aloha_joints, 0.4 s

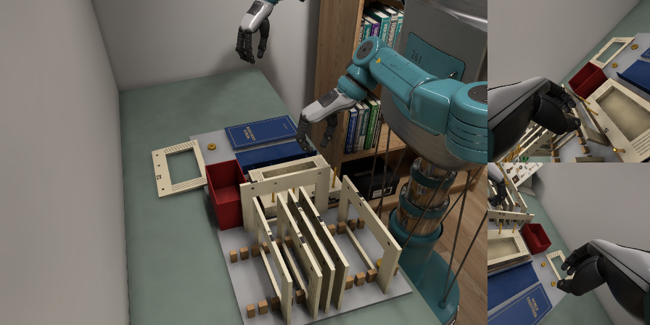R joints 105 64 -93 116 79 -63 32, 478 -241 311, 0 0 -100, 91 41 0, 20, tips 15 30 125, 24 64 126, 6 64 125. L joints 91 28 -95 123 46 -90 96, 432 63 217, 3 2 -100, -100 2 -3, 21, tips 15 -28 124, 24 -65 125, 6 -64 125. Torso joints 398. Base. Camera 756 698 748, -18 -75 -64, -96 28 -5
[1.592, 0.484, -1.666, 2.155, 0.803, -1.579, 1.671, 0.22, 0.015, -0.028, 0.124, 0.024, -0.065, 0.125, 0.006, -0.064, 0.125, 1.840, 1.118, -1.615, 2.029, 1.387, -1.094, 0.555, 0.21, 0.015, 0.030, 0.125, 0.024, 0.064, 0.126, 0.006, 0.064, 0.125, 0.398, 0.000, 0.000, 0.000]

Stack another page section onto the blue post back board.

[1.601, 0.679, -1.664, 1.990, 0.838, -1.340, 1.410, 0.14, 0.015, -0.034, 0.123, 0.023, -0.062, 0.124, 0.006, -0.061, 0.124, 1.840, 1.118, -1.615, 2.029, 1.386, -1.094, 0.554, 0.21, 0.015, 0.029, 0.125, 0.024, 0.064, 0.126, 0.006, 0.065, 0.125, 0.399, 0.000, 0.000, 0.000]
